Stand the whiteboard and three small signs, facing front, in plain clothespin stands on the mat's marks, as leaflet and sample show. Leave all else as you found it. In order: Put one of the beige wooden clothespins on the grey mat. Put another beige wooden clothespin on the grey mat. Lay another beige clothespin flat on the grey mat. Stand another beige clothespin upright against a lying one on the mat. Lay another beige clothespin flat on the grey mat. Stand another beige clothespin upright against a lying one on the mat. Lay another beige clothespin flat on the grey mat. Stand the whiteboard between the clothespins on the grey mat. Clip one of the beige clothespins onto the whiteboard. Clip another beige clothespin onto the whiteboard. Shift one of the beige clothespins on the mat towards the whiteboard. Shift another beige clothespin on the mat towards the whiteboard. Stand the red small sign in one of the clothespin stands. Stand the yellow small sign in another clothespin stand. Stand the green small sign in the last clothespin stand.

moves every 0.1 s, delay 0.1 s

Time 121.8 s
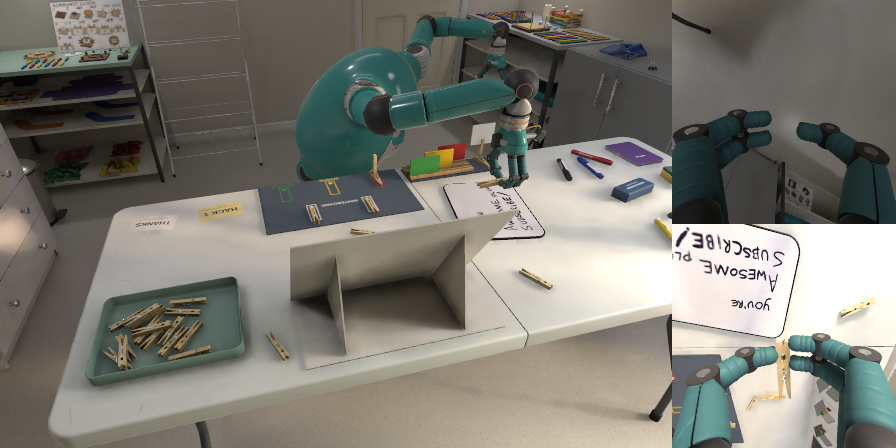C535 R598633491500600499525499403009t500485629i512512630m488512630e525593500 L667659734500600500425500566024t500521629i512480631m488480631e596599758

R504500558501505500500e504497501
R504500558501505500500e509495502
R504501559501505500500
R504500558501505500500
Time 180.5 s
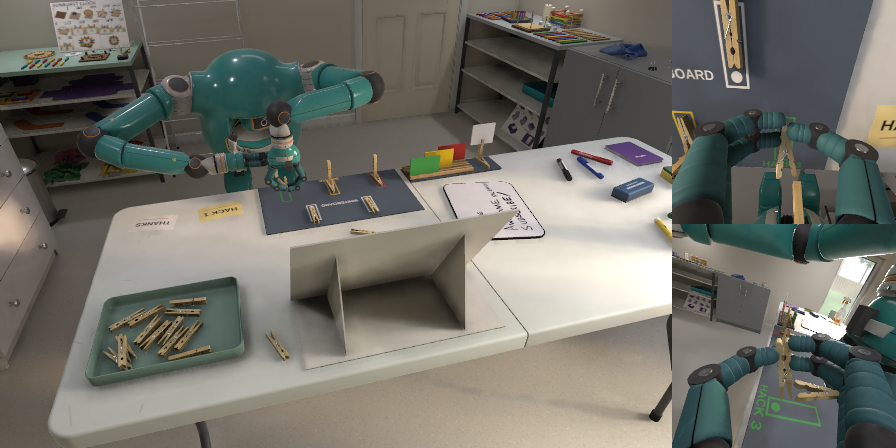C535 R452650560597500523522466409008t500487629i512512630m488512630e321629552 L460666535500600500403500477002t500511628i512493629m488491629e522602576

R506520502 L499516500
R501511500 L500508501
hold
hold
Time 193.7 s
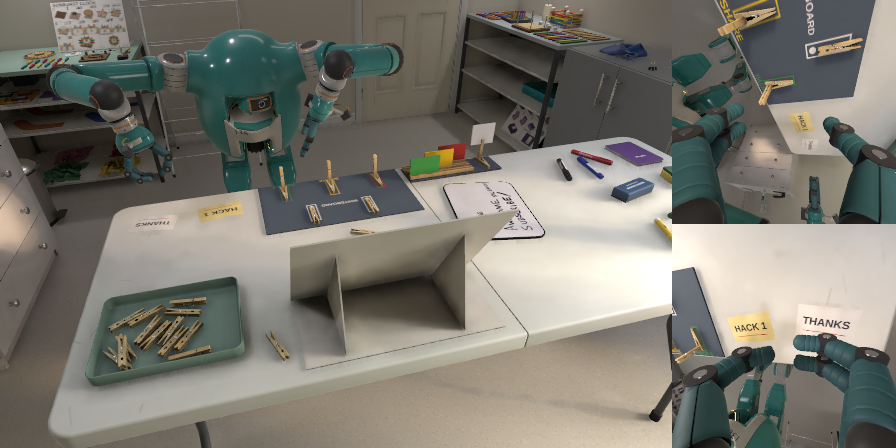C535 R378636512526596504405526482018t500482629i512517631m488517630e310585563 L477624537460590515492513401088t500553645i512448647m488448647e537584591

R500477500e501483502 L500478500e496481501
R500480500e502484501 L500480500e496481502
R500480500e502484502 L500480500e496480503
R500480500e503483502 L500479500e495480503
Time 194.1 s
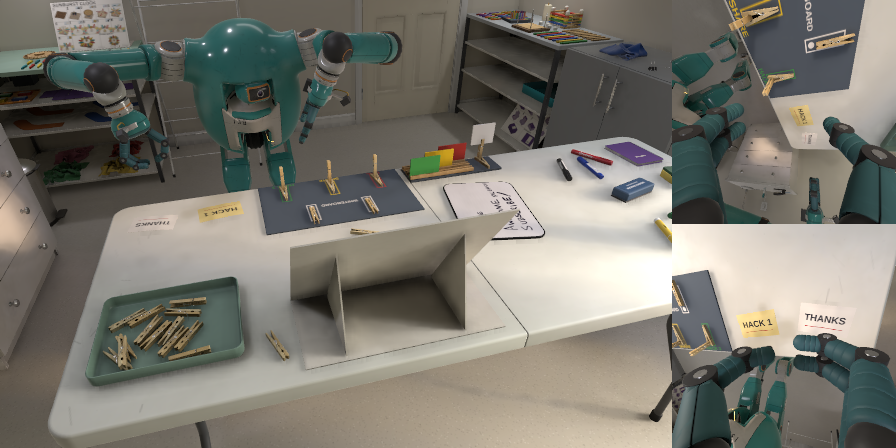C535 R378627512526597503405526482018t500482629i512517631m488517630e311577564 L477615537460591514492512401088t500553645i512448647m488448647e535576592

R500481500e503483502 L500480500e494480504
R500483500e504484503 L499483500e493480504
R500490500501500500500e505487503 L500490500501500500500e493483504
R500498500e504496501 L500498500e494493502
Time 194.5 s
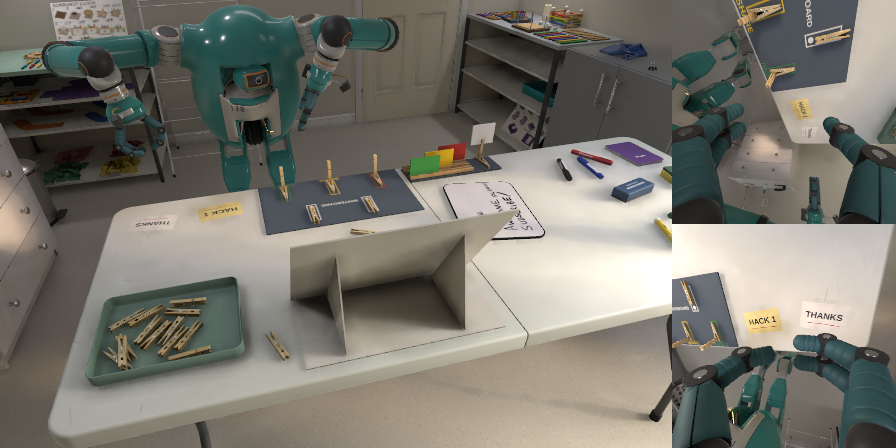C535 R378618512526596503405526482018t500482629i512517631m488517630e313570565 L476606537460591514492512401088t500553645i512448647m488448647e532567594

R500503500501500500500e503503499 L500503499501500500500
L500503500
L501499500500500500500
R500496500
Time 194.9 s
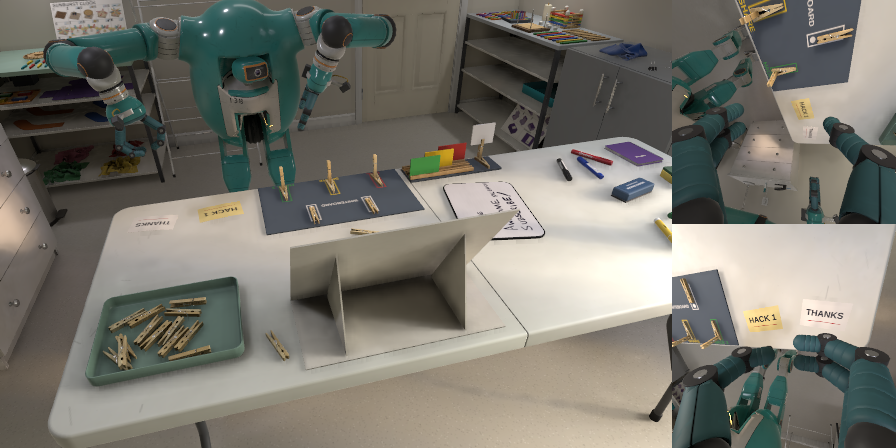C535 R378620512526596505405527483018t500482629i512517631m488517630e313572565 L476608537460590516492514401088t500553645i512448647m488448647e531568594

L500498500
hold
B500501500
B500503500
B501505500
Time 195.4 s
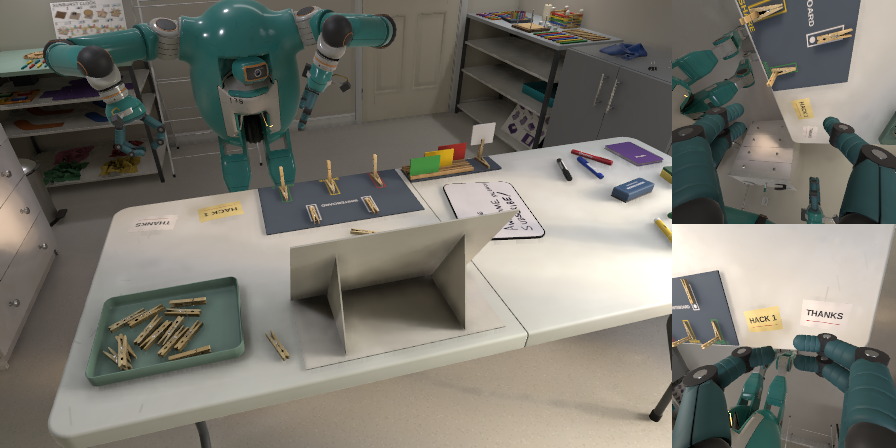C535 R378619512526596505405527483018t500482629i512517631m488517630e314571565 L477607537460590516492514401088t500553645i512448647m488448647e532568594

B501506499
B501508499
B501509499
B501511499
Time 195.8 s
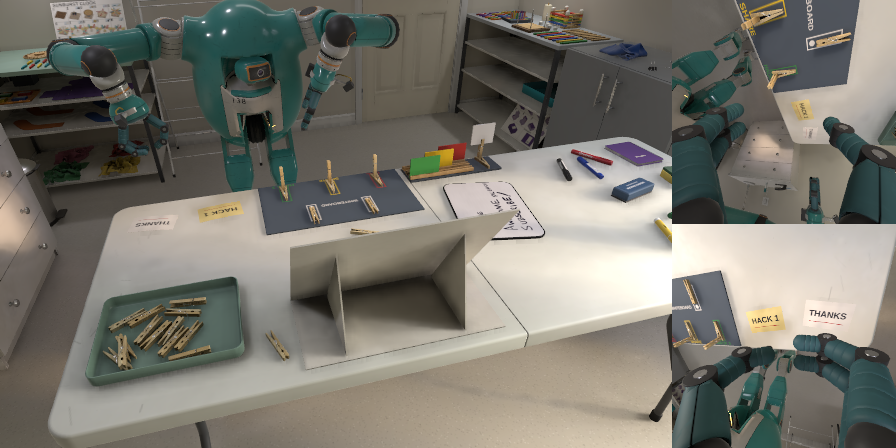C535 R381619512526596504405527483018t500482629i512517631m488517630e317571566 L479607537460590516491514401088t500553645i512448647m488448647e535568594

B501513499
B501514499
B502515499
B502517498
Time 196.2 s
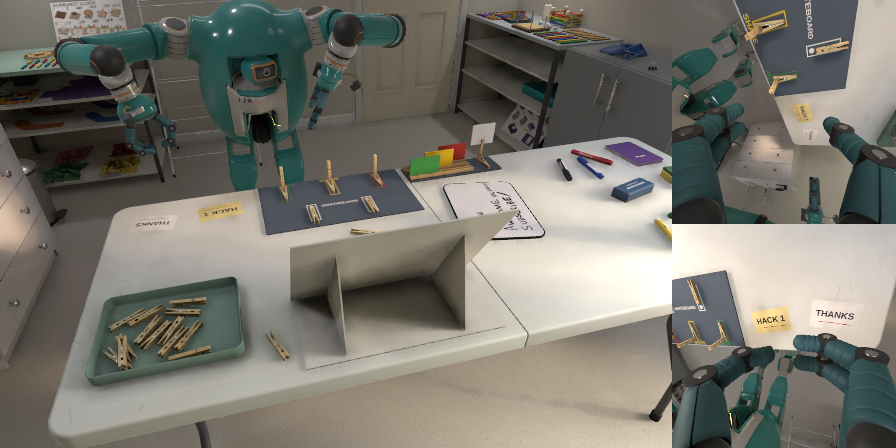C535 R385619513526596504405527483018t500482629i512517631m488517630e321571566 L484607537460590516491514401088t500553645i512448647m488448647e539568594

B502519498
B502520498
B502521498
B502522498
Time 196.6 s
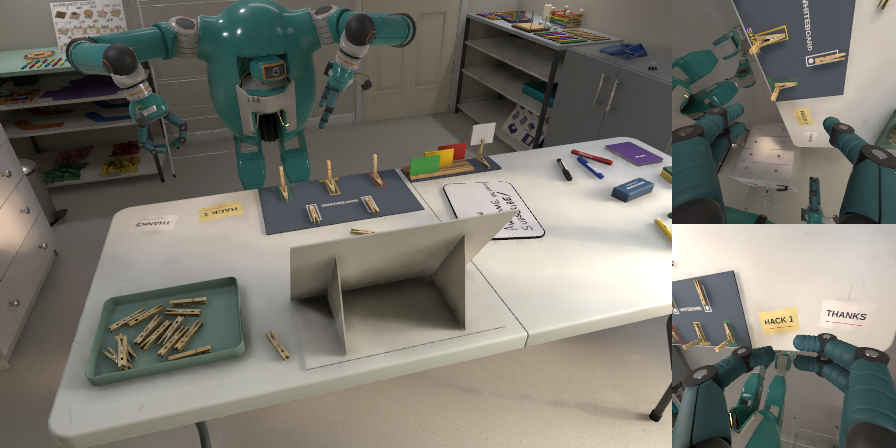C535 R394619514526596504405527484018t500482629i512517631m488517630e330571568 L492607538460590516491514401088t500553645i512448647m488448647e549568594

B502524498
B503525498
B503526498
B503528498
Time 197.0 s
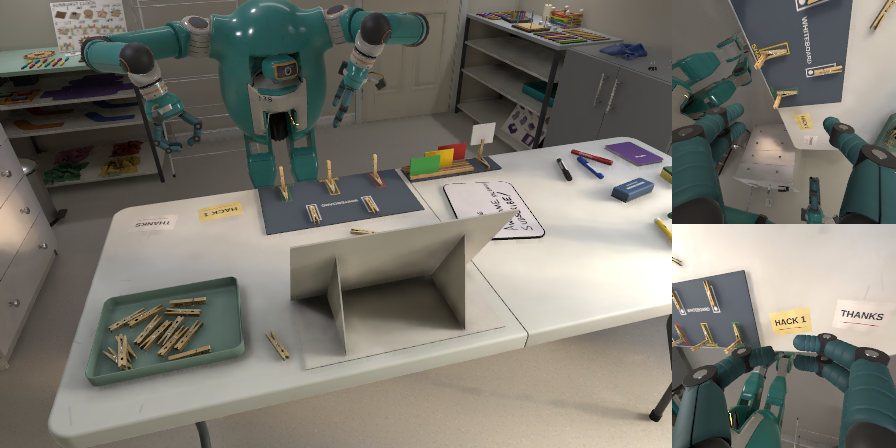C535 R402619516526596504405527484018t500482629i512517631m488517630e338571570 L501607539460590516490513401088t500553645i512448647m488448647e557568595

B503529497
B503530497
B503531497
B503532497
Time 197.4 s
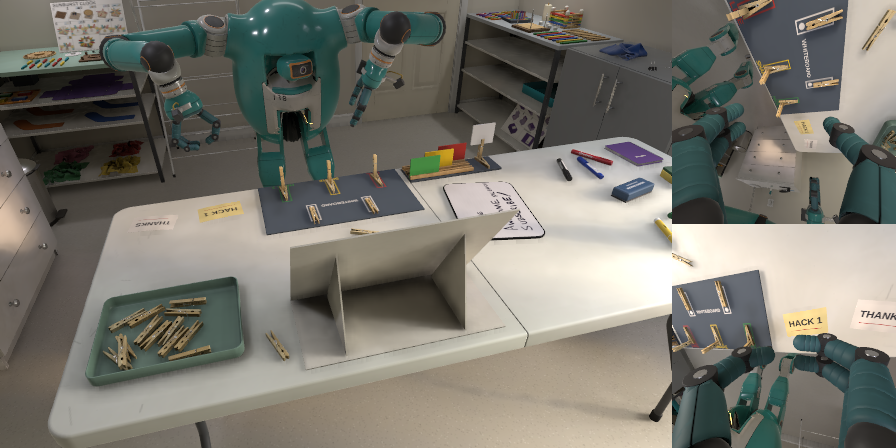C535 R413619517526596504405527485018t500482629i512517631m488517630e350571572 L512607539460590517489514401088t500553645i512448647m488448647e569568595

B504533497
B504534497
B504535497
B503536497
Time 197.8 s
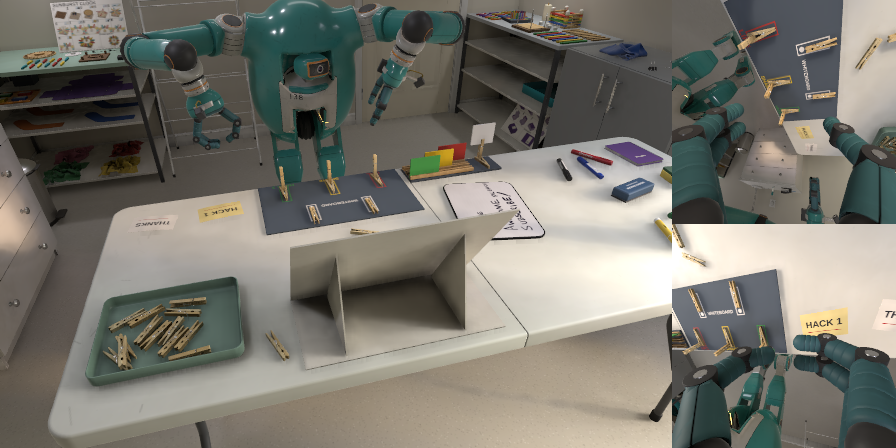C535 R428619519526596504405527486018t500482629i512517631m488517630e367571574 L528607540460590517488514402088t500553645i512448647m488448647e587568595

B503536497
B504537497
B504538497
B504539497
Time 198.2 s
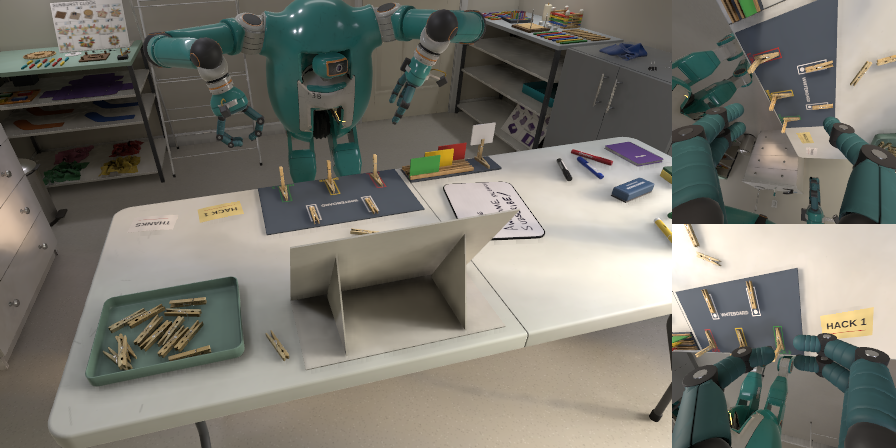C535 R443619521526596503405527487018t500482629i512517631m488517630e383571577 L542607541460590517487513402088t500553645i512448647m488448647e602568595

B504539496
B504539496
B504540496
B505541497
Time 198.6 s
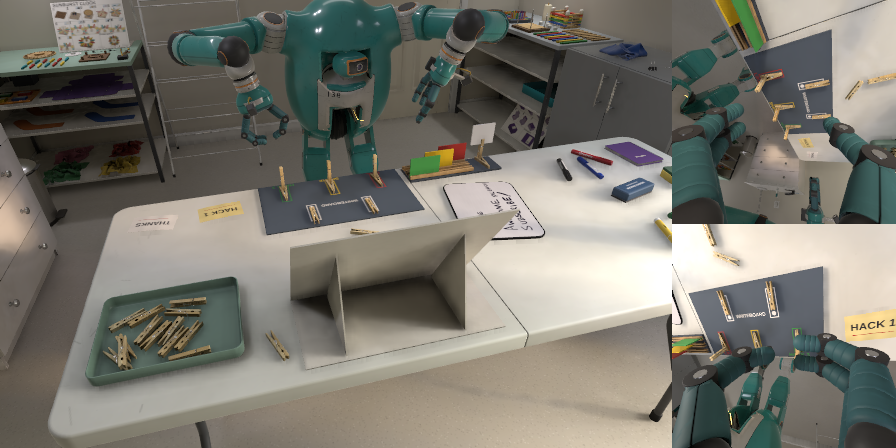C535 R459619522526596503404527488018t500482629i512517631m488517630e399571579 L558607541461590518486513402088t500553645i512448647m488448647e619568595

B505540497
B504540496
B504541496
B504542496
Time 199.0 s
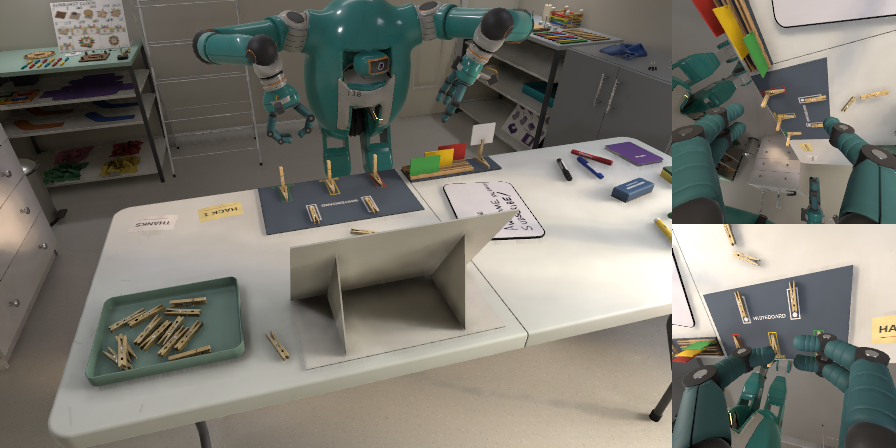C535 R473619523526596503404526489018t500482629i512517631m488517630e412571580 L573607541461590518485514402088t500553645i512448647m488448647e631568595

B504541497
B504541497
B505541496
B505541496
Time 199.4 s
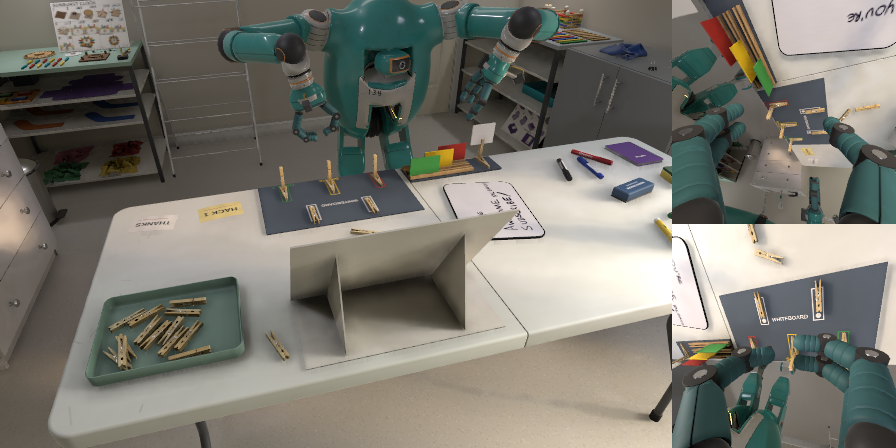C535 R492619525526596502404527490018t500482629i512517631m488517630e433571583 L592607542461590519484514402088t500553645i512448647m488448647e653568594

B504540496
B504540497
B504540497
B504539496
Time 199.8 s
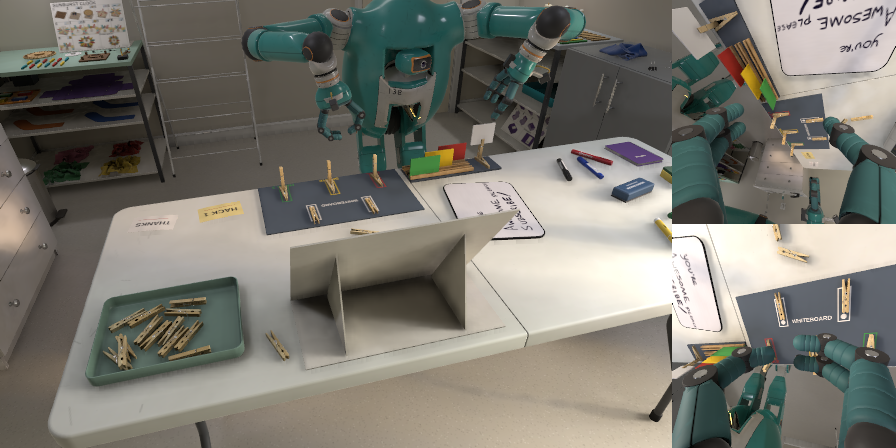C535 R508619526526596502404527491018t500482629i512517631m488517630e450571584 L608607542461590519483513402088t500553645i512448647m488448647e670568594

B504539496
B504539497
B504538497
B504538496
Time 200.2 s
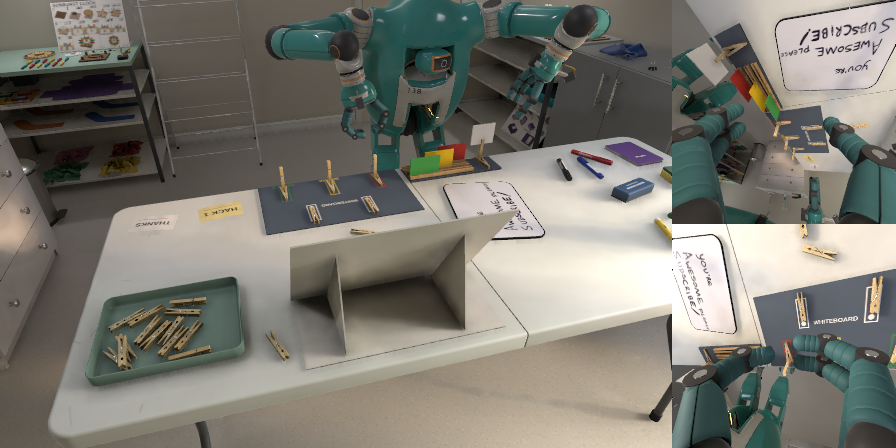C535 R522619527526596502404527492018t500482629i512517631m488517630e462571586 L622607542461590520482513403088t500553645i512448647m488448647e682568593

B504537496
B504536497
B504534497
B504534497
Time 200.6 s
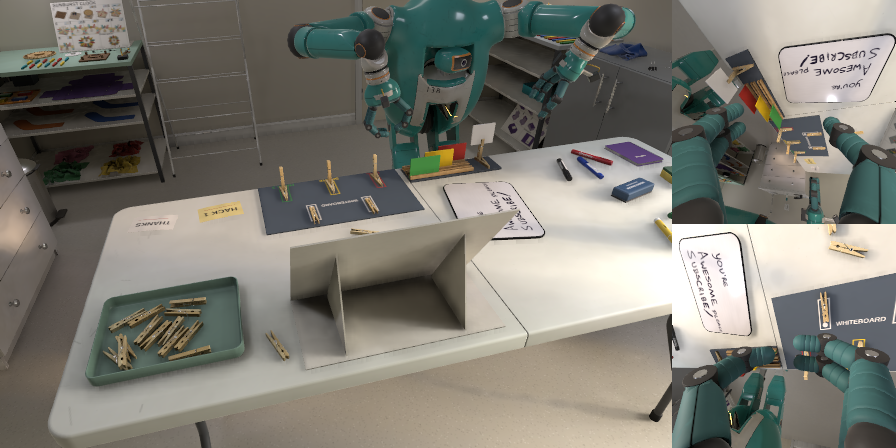C535 R537619528526596502404526493018t500482629i512517631m488517630e478571587 L637607541462590520481513403088t500553645i512448647m488448647e698568592

B503533497
B503532497
B503531497
B503530498
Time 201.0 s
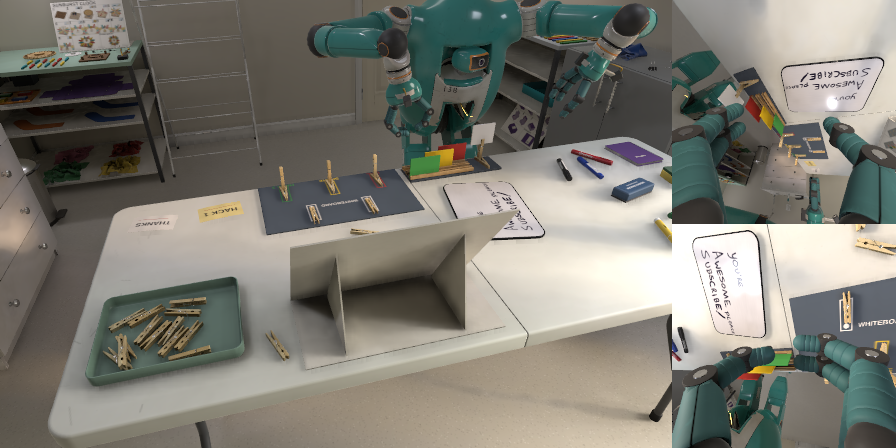C535 R551619528526596501404526494018t500482629i512517631m488517630e495571588 L652607541462590520480513403088t500553645i512448647m488448647e715568591

B503529498
B503528498
B503527497
B503526497
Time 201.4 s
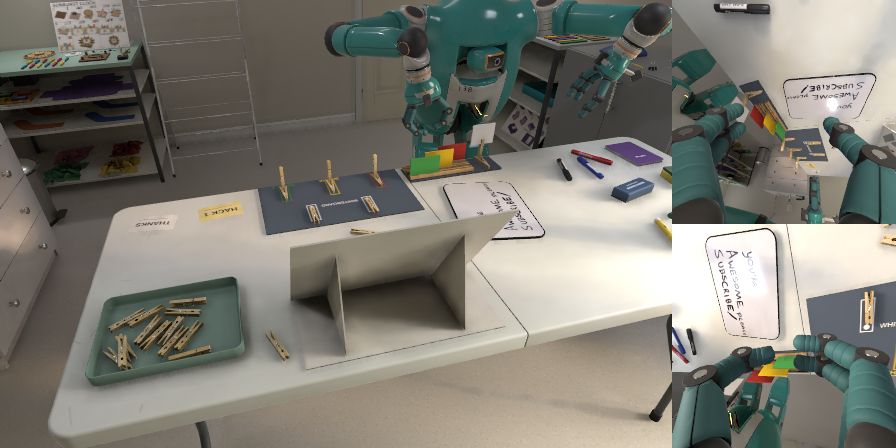C535 R562619528526596501404527494018t500482629i512517631m488517630e504571589 L662607540462590521480513403088t500553645i512448647m488448647e724568590

B503524498
B502523498
B502522498
B502520498
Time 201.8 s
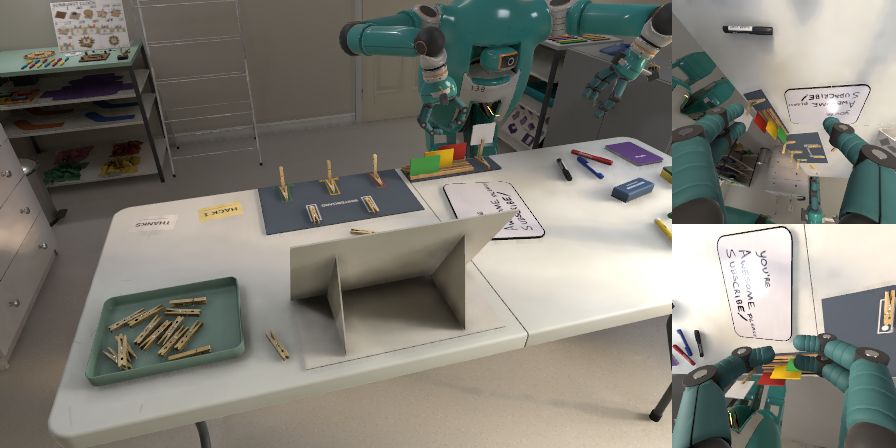C535 R573619529526596501404526495018t500482629i512517631m488517630e516571590 L673607540462590521479514403088t500553645i512448647m488448647e737568589

B502518499
B502517499
B502516499
B501514498
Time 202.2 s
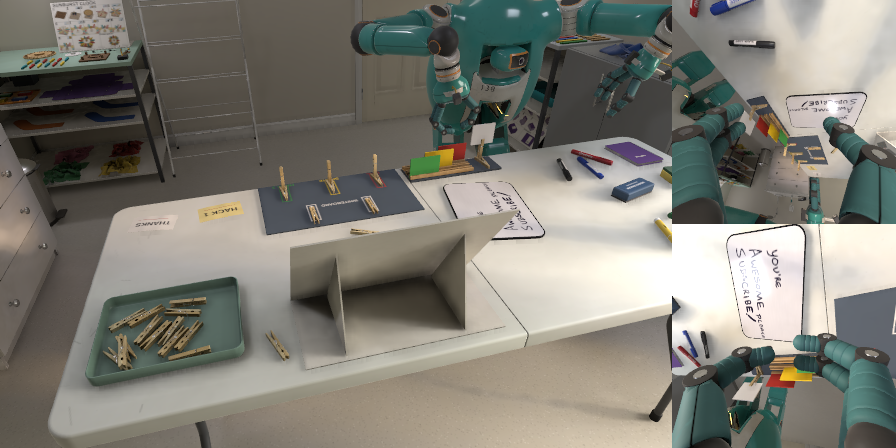C535 R580619529527596501404527496018t500482629i512517631m488517630e524571590 L681607539462590521478513403088t500553645i512448647m488448647e744568588

B501513499
B501511499
B501509499
B501508499
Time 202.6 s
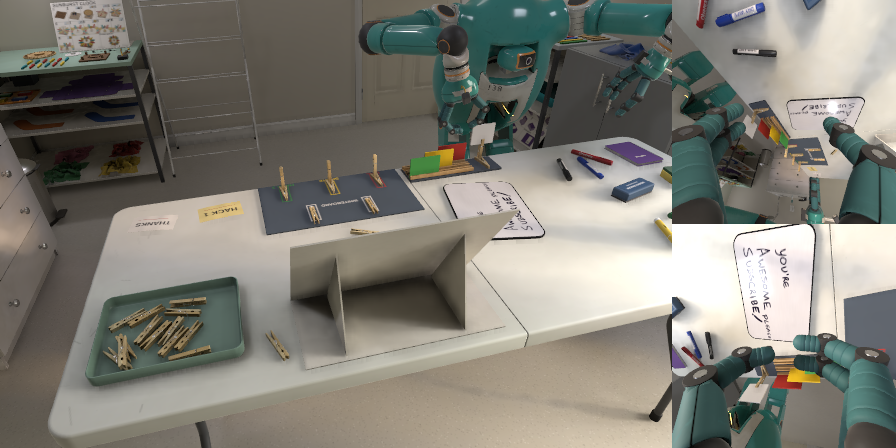C535 R585619529526596501404526496018t500482629i512517631m488517630e528571590 L686607539462590521478513403088t500553645i512448647m488448647e749568588

B501507499
B500505500
B500503500
hold
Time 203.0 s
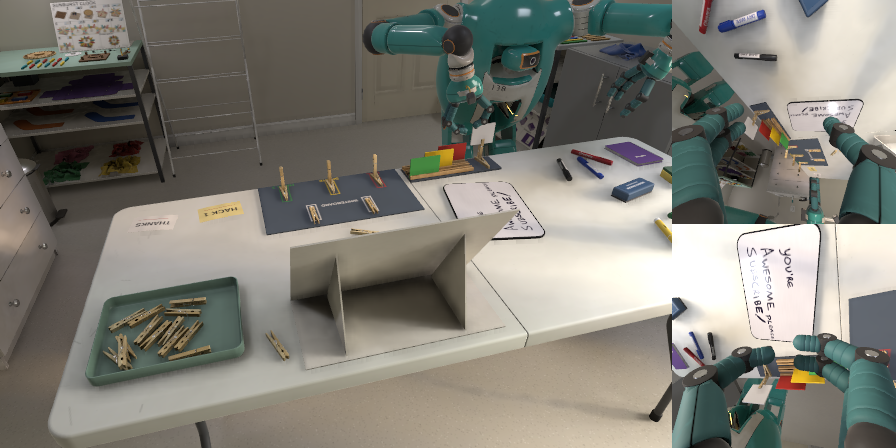C535 R587619529526596501404526496018t500482629i512517631m488517630e531571590 L688607539462590521478514403088t500553645i512448647m488448647e751568588

hold
hold
hold
R499500499 L499502500
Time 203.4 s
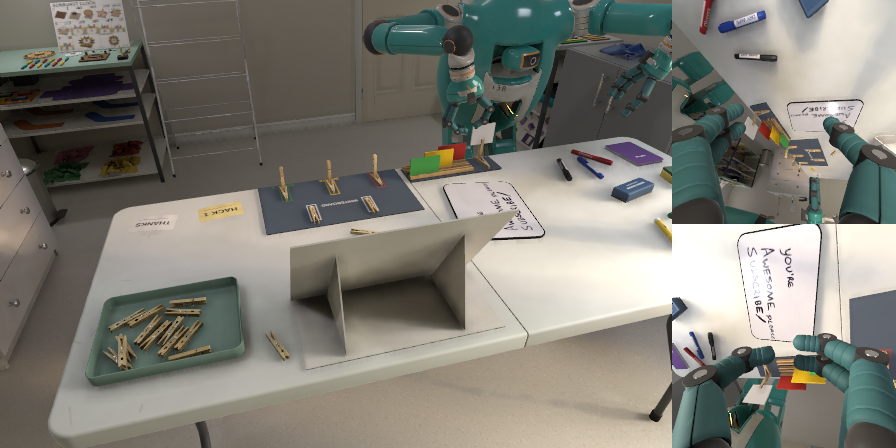C535 R587619529527596501404527496018t500482629i512517631m488517630e530571590 L688607539462590521478514403088t500553645i512448647m488448647e751568588

R493503492 L490512499
R488509484 L479524498
R487523483 L468536496
R489536486 L462543495
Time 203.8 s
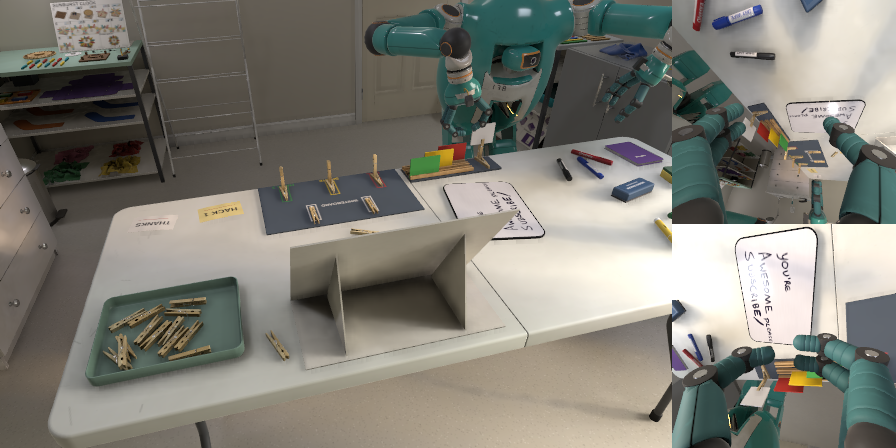C535 R584622524527596501404527496018t500482629i512517631m488517630e532574589 L682614539462590521478514403088t500553645i512448647m488448647e746572585

R493543491 L459546496
R497545496 L459546496
R498546498500501501500 L459547496
R498546498 L460547495
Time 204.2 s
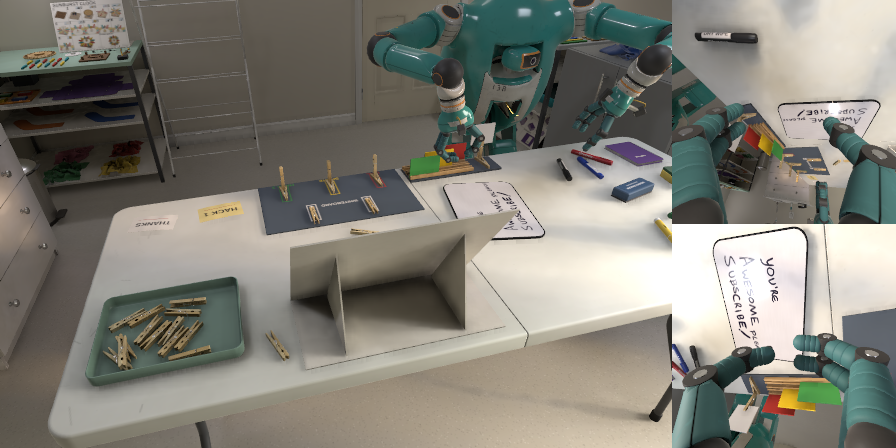C535 R581641521526596501404526496018t500482629i512517631m488517630e533582588 L664634537463590522478514404088t500553645i512448647m488448647e734583579

R498545497 L460547495499501500500
R498545498 L461546496
R499541498 L465544497
R499534498 L473538497
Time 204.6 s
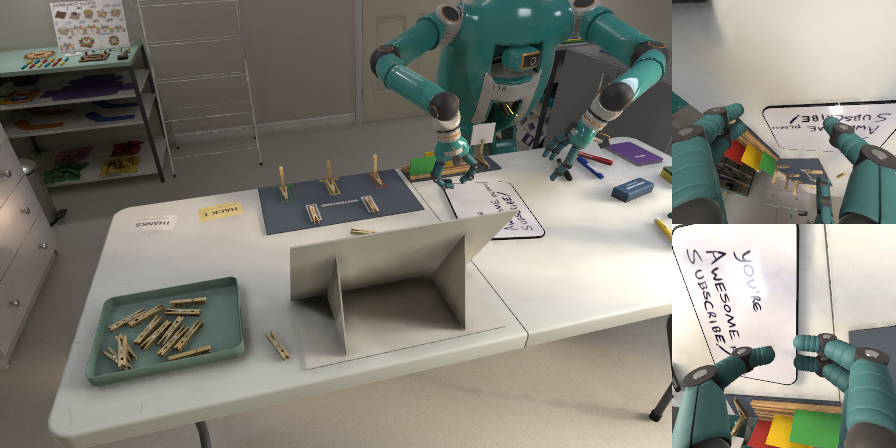C535 R580661520526597501403526497018t500482629i512517631m488517630e536591587 L647655535463590522477514404088t500553645i512448647m488448647e716593577

R500525499 L484530498
R500516500 L493520499
R500508501 L498510500
hold
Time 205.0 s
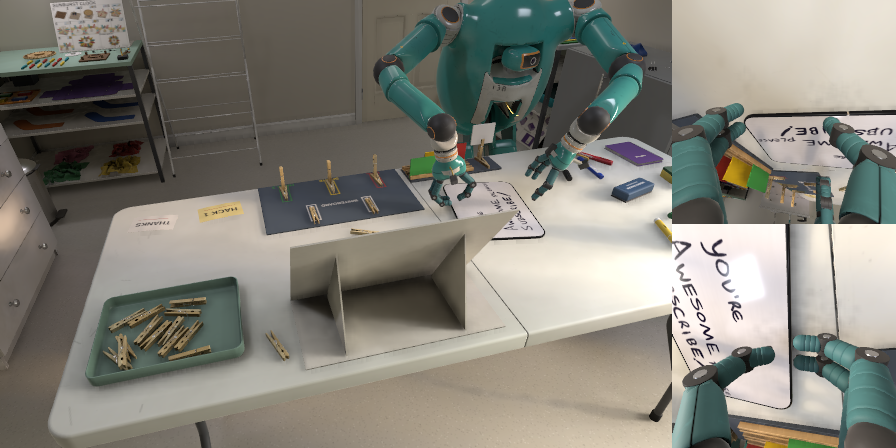C535 R580670520526597501403526497018t500482629i512517631m488517630e538595587 L641665534463590522477514404088t500553645i512448647m488448647e709598578

R500500500 L500500500
hold
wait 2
R500500500 L501501500
R499502499500501500500 L501503500501499500500
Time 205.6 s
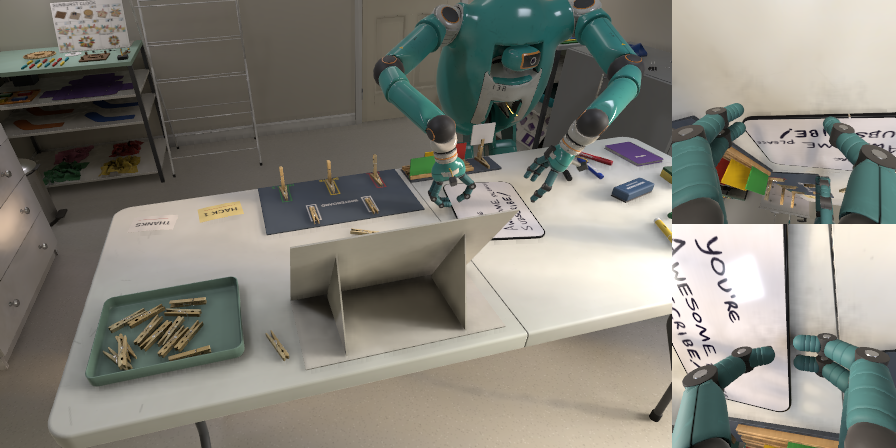C535 R580670520526597501403526497018t500482629i512517631m488517630e538595587 L641666534463590521477513404088t500553645i512448647m488448647e709598578

R498504499 L501504500
R499505499 L501504501
R499505499 L501505501500499500500
R498505499500501500500 L502505500
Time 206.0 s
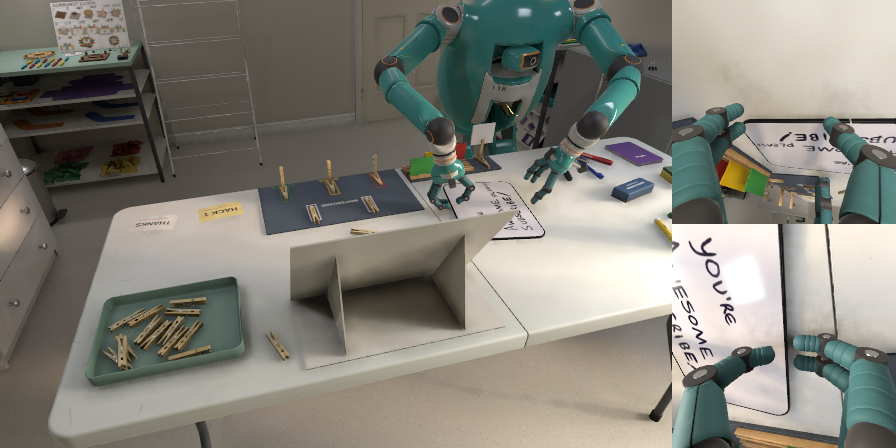C535 R580672520526597501403526498018t500482629i512517631m488517630e538596587 L641668534462590522478514403088t500553645i512448647m488448647e709599578

R498505500 L501504500
R499505500 L500504500
R500505500 L500505500
R500505500 L500505500
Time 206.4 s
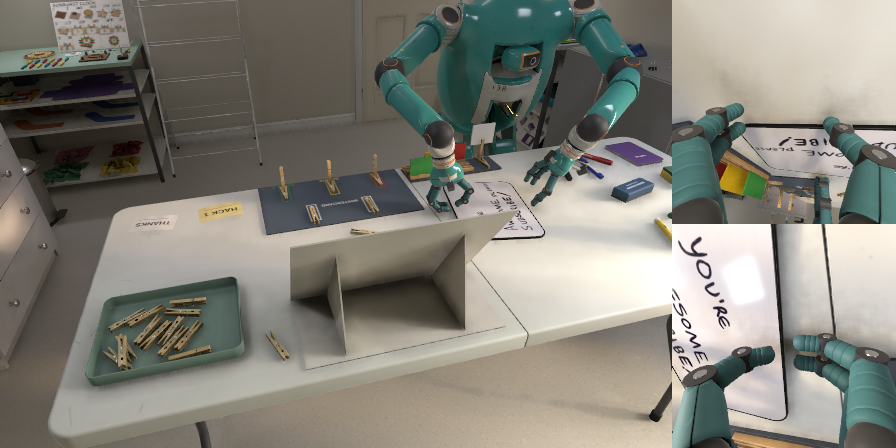C535 R579674519526597500403526499018t500482629i512517631m488517630e539597587 L642670534462590521478514403088t500553645i512448647m488448647e709600578

R500505500 L500505500
R500500500 L500500500
hold
hold
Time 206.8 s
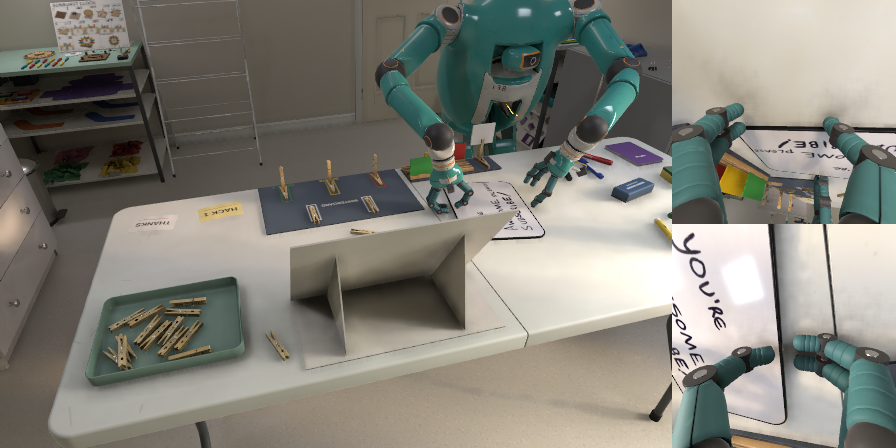C535 R579675519526597500403526499018t500482629i512517631m488517630e539598587 L642671534462590521479514403088t500553645i512448647m488448647e709600579

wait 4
R499501500
R499504500
R500506500
R500506500
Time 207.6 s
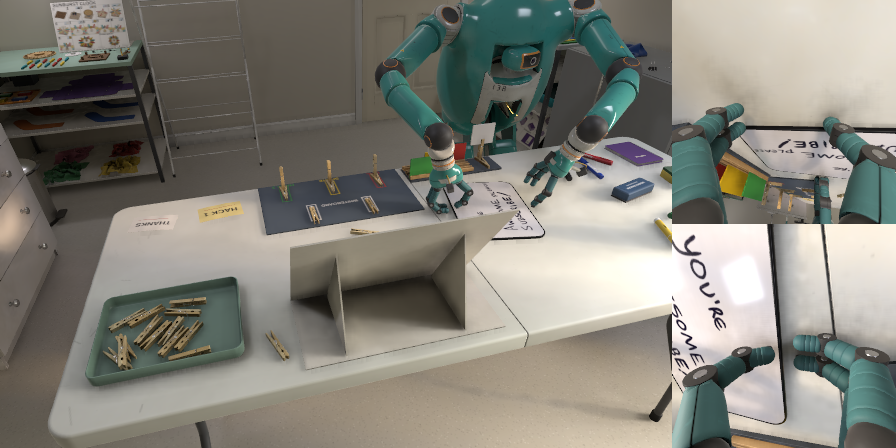C535 R579676519526597500403526499018t500482629i512517631m488517630e539598587 L642671534462590521479514403088t500553645i512448647m488448647e709600579

R500500500
hold
R501500500
hold
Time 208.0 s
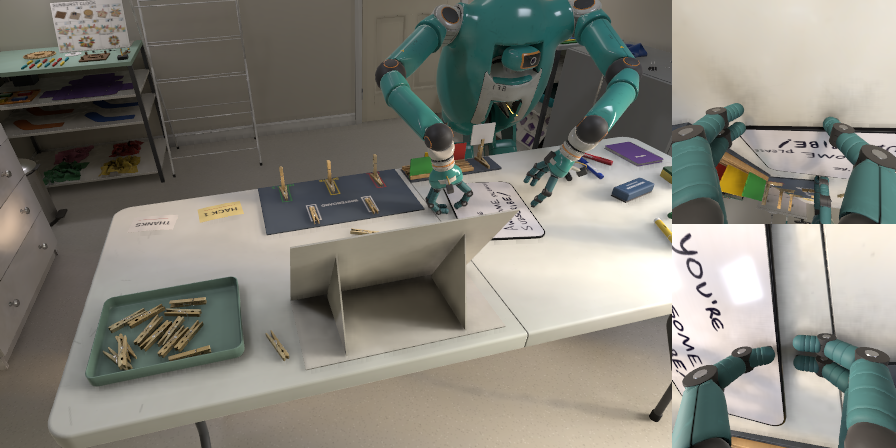C535 R579676519526597500403526499017t500482629i512517630m488517630e539598587 L642671534462590521479514403088t500553645i512448647m488448647e709600579

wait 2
R501500500
R503500500
R505500500
R506500500
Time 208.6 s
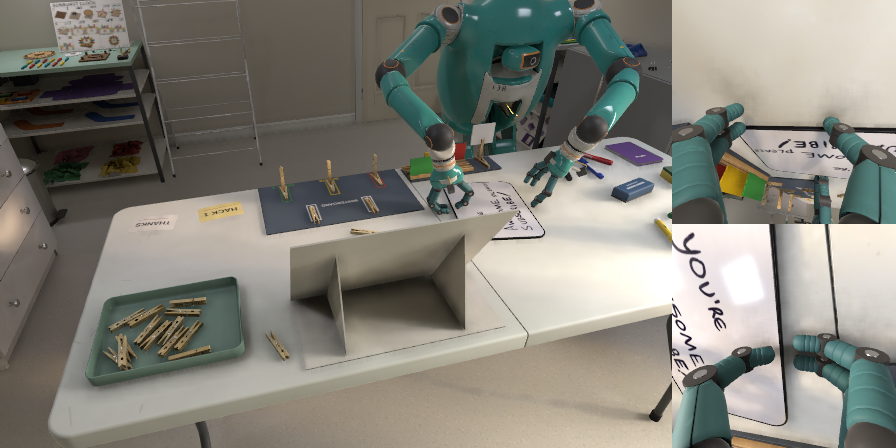C535 R580676520526597500403526499018t500482629i512517630m488517630e539598586 L642671534462590521479514403088t500553645i512448647m488448647e709600579

R505500500
R505500500
R505500500
R506501500
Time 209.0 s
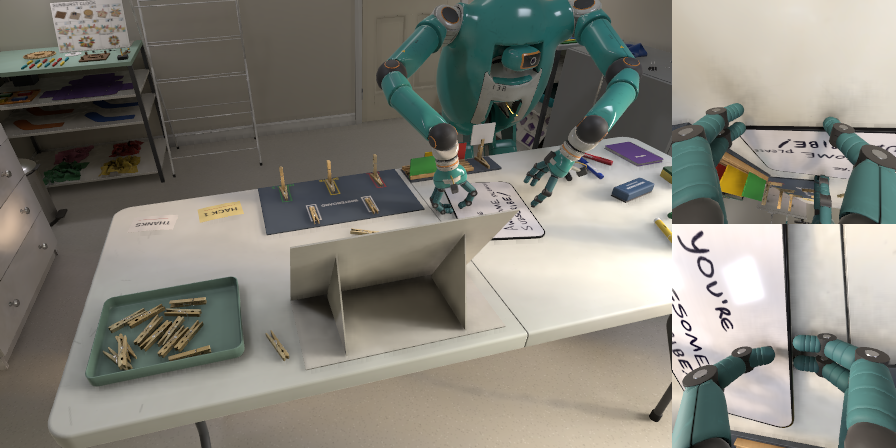C535 R582676520526597500403526499018t500482629i512517630m488517630e540598586 L642671534462590521479514403088t500553645i512448647m488448647e709600579

R505501500
R505500500
R505500500
R506500500
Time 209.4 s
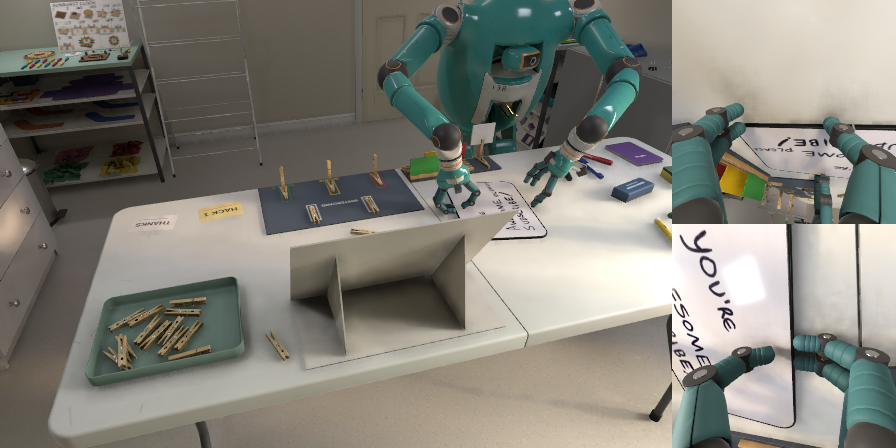C535 R585676520526597500403526499018t500482629i512517631m488517630e541599585 L642671534462590521479514403088t500553645i512448647m488448647e709600579

R506500500
R506501500
R506501500i500499500
R500500500m500498500 L500500500500500500500
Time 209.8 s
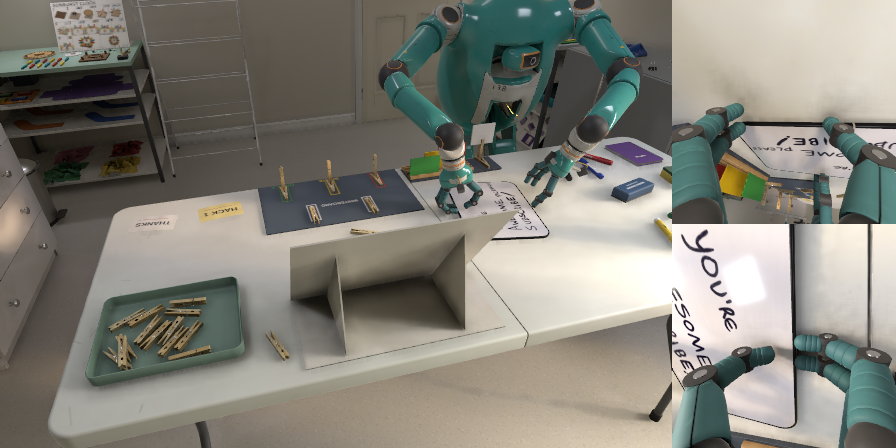C535 R586676520525597500403525499019t500482629i512518631m488519631e541599585 L642671534463590521479514403088t500553645i512448647m488448647e709600579

Ri500498500
Ri500498500
Rm500498500
hold
Lt500501500
hold
R502501500i500499499
R504501500
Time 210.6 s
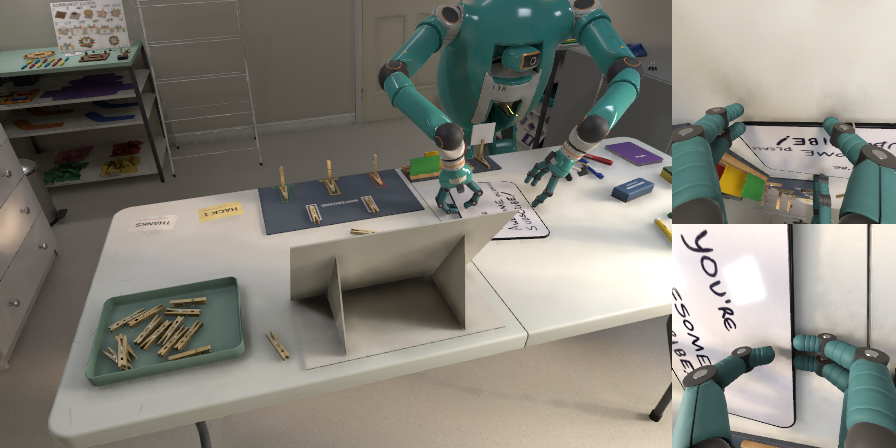C535 R586676520526597500403526499018t500482629i512517631m488517631e541599585 L642671534463590521479514403088t500553645i512448647m488448647e709600579

R504498500
R504495500 Lt500501500
R503491500i500498499
R503486500i500497499
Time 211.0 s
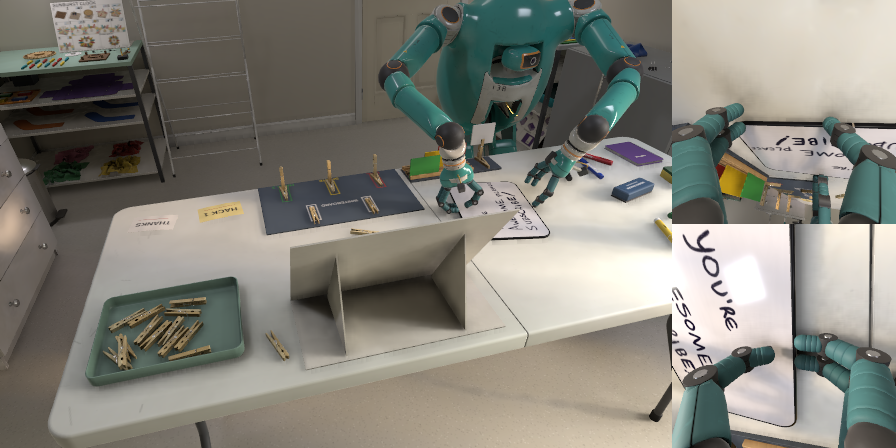C535 R586675520525597501403525499019t500482629i512518631m488518632e541598585 L643671534463590521480514403088t500553645i512448647m488448647e710600579

R504481500
R506476500m500496498
R508471500 Lt500502500
R511467500i500496499
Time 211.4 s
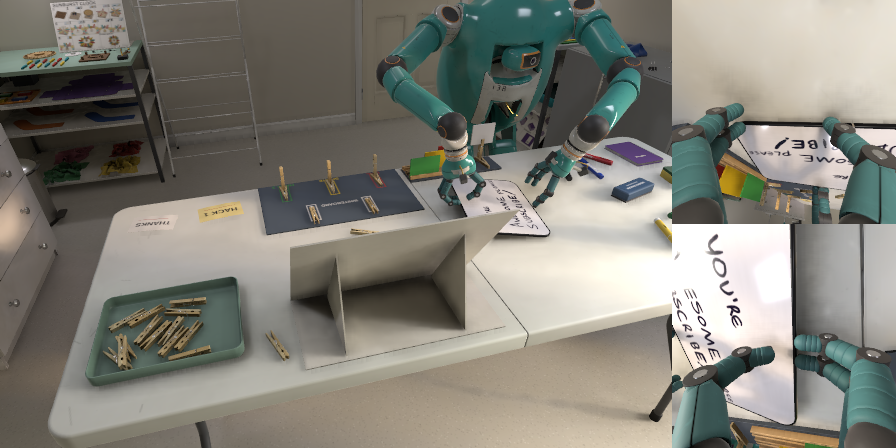C535 R587666520525597500403525499019t500482629i512518631m488518632e539593585 L643671534463590521480514403087t500553645i512448647m488448647e710600579

R515466500
R518465501500499500500i500496499m500495498
R522467501500499502500
R526468501500500505500m500495498
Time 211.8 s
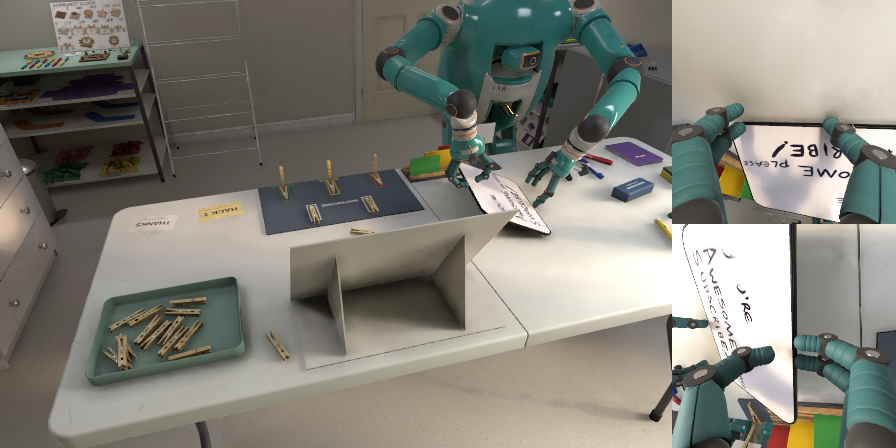C535 R592653520525597500403525499019t500482629i512518631m488518631e539588584 L643671534463591521480514403088t500553645i512448647m488448647e710600579

R529470501500500508500
R531474501500499509500
R534477501501499510500
R536480501501500511500 Lt500502501
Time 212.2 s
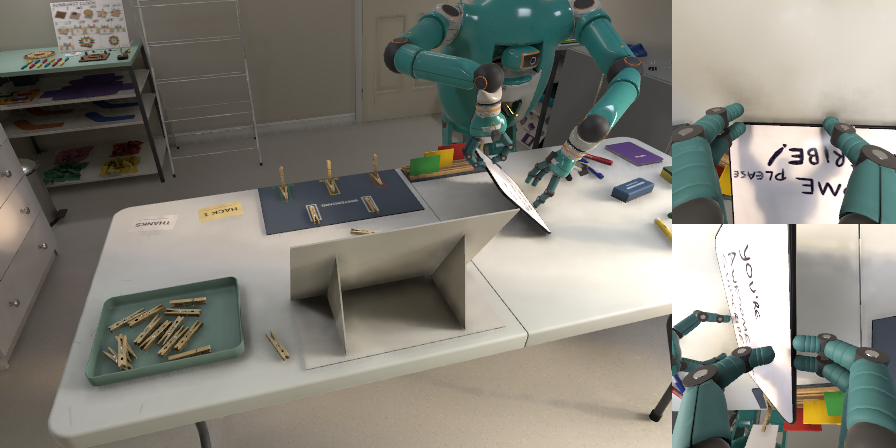C535 R603637520512599499401512498017t500482629i512516629m488517630e549579576 L643671534463591520481514403088t500553645i512448647m488448647e710600579

R537483502500500511500i500497501m500496500
R538486502500500512500i500498502
R538489502500500512500m500497501
R539492502500500511500i500500503m500498502 Lt500503500
